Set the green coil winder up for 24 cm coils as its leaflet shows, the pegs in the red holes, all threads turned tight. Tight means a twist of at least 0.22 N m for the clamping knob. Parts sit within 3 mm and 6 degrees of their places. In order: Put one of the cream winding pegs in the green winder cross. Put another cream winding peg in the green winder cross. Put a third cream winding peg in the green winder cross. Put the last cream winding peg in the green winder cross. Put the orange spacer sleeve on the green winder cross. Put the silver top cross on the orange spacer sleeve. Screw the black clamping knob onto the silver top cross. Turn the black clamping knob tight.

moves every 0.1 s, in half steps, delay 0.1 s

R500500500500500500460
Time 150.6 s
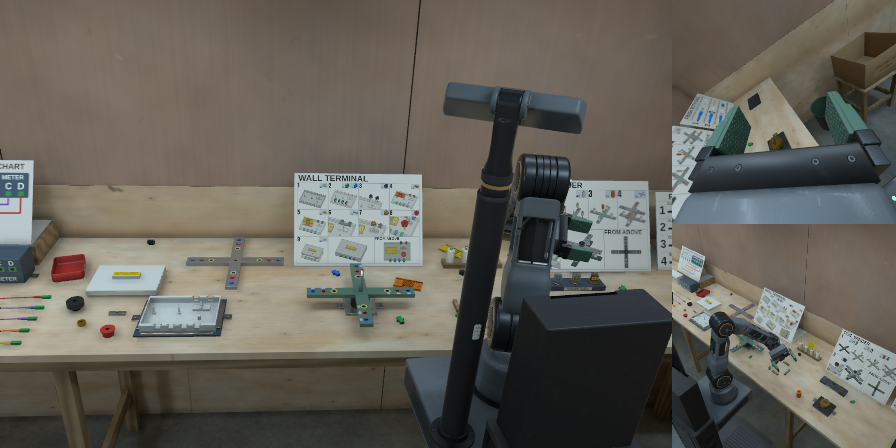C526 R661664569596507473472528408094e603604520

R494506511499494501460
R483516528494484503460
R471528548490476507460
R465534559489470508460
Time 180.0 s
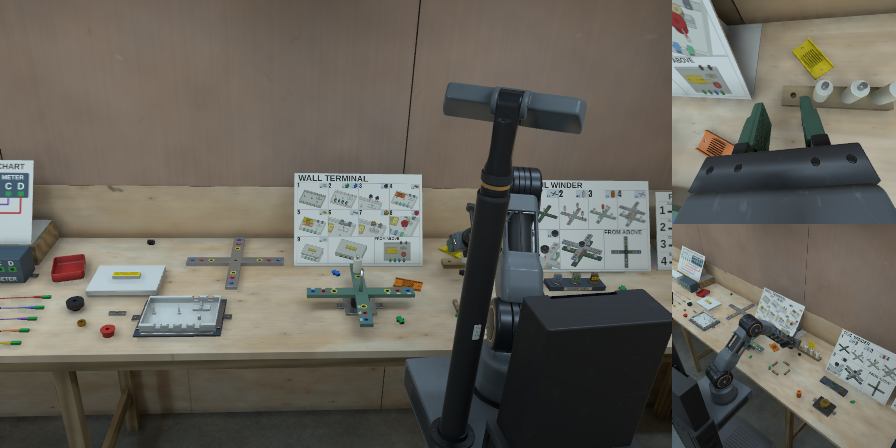C526 R602718655481562576597500524038e606625558

R559508523499514499500
R535504513499508499500
R514502506500504500500
R501498501
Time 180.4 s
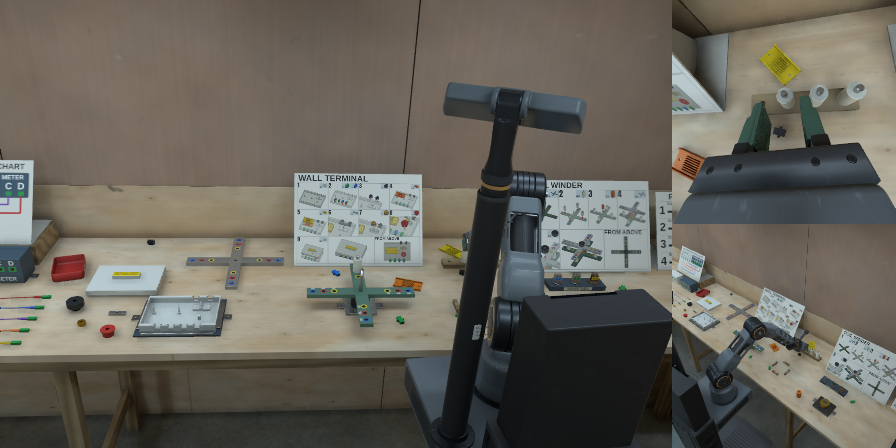C526 R614719660488563577599500515038e610629561

hold
hold
hold
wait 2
R497518514
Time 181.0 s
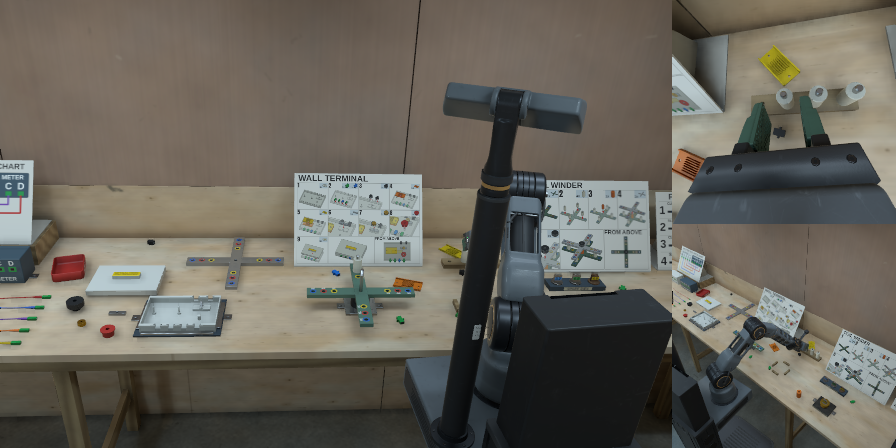C526 R613719660488563577599500515038e610629561

R494534528
R494542534
R494536531
R495532527
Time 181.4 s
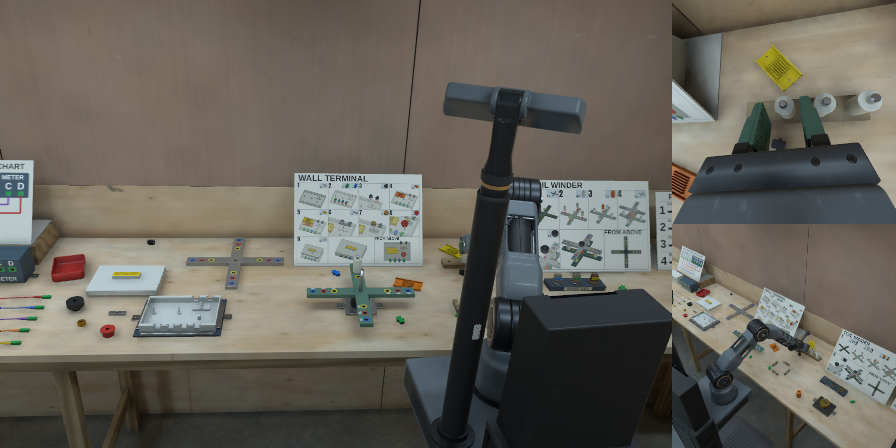C526 R612726666488563577599500515038e610635566

R497528525
R497524523
R497520517
R498512510
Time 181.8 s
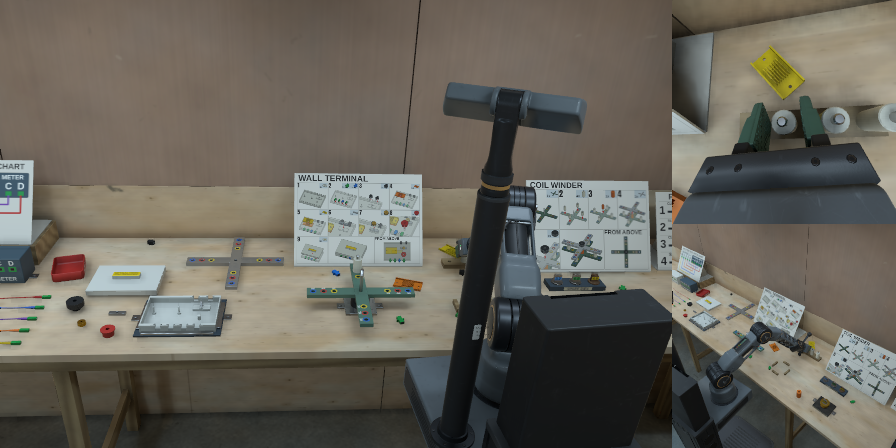C526 R611733671488563577599500515038e610643571

R500504503
hold
R500500500500500500476
hold
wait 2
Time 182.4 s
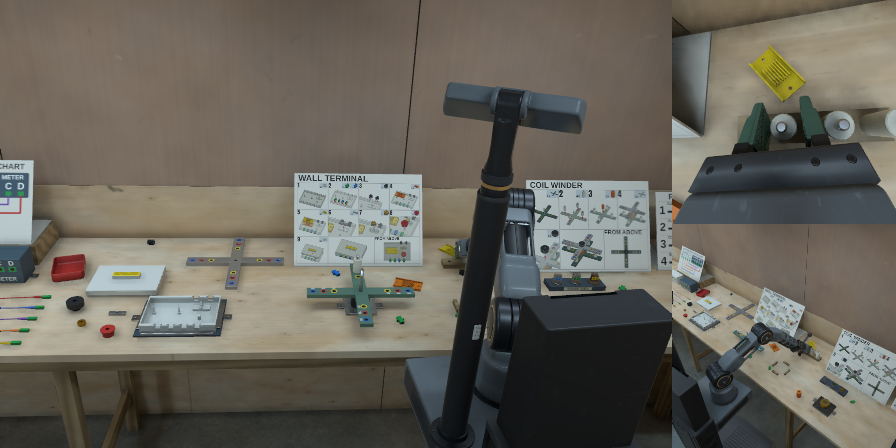C526 R611733672488563577599500515038e610644571

hold
hold
hold
hold
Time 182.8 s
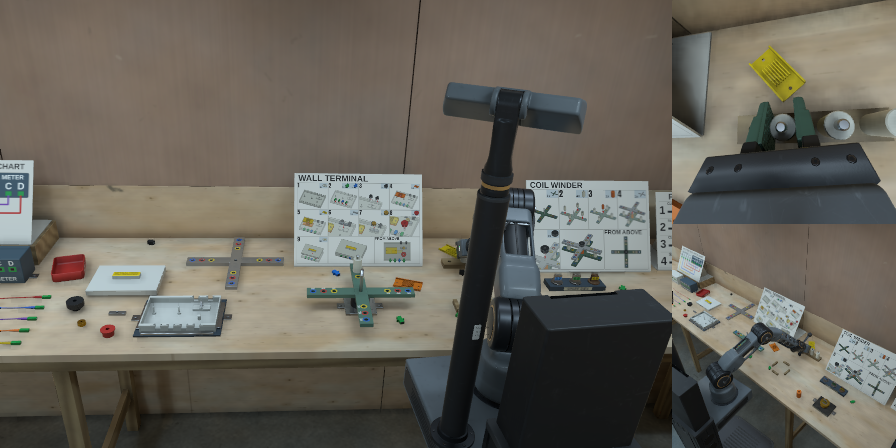C526 R611733672488563577599500515024e610644571

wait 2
R500478500
R499452499500502500500
R486426494
R468416490500502500500
